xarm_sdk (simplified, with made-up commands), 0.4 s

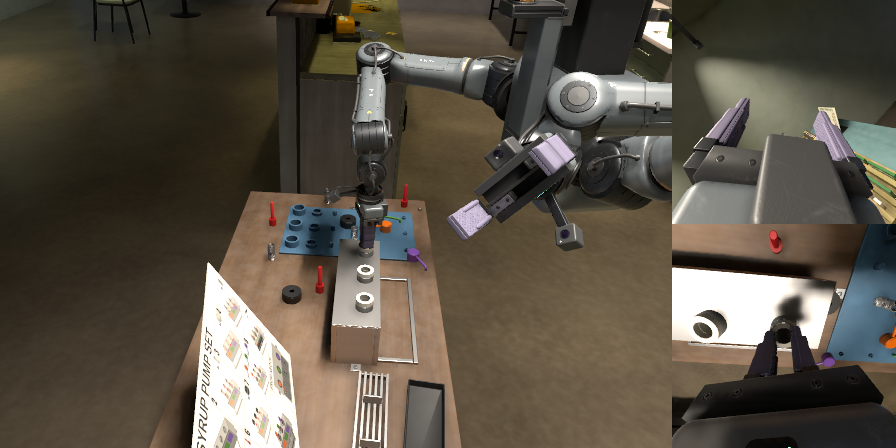R 385 -159 941, 0 0 -100, 5 -100 0, 23. L 434 585 1490, 64 74 22, 55 -25 -80, 94. Base. Camera 671 1030 1748, -14 -84 -53, -99 15 3
right.set_servo_cartesian([384.9, -159.2, 941.0, 179.9, 0.1, 2.9])
right.set_gripper_position(210)
left.set_servo_cartesian([433.7, 584.6, 1489.9, -74.6, -34.4, -49.9])
left.set_gripper_position(850)
base.move(0.0, 0.0, 0.0)

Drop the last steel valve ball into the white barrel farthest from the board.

right.set_servo_cartesian([370.7, -180.2, 956.5, 179.9, 0.0, 2.9])
right.set_gripper_position(299)
base.move(0.0, -0.1, 0.0)
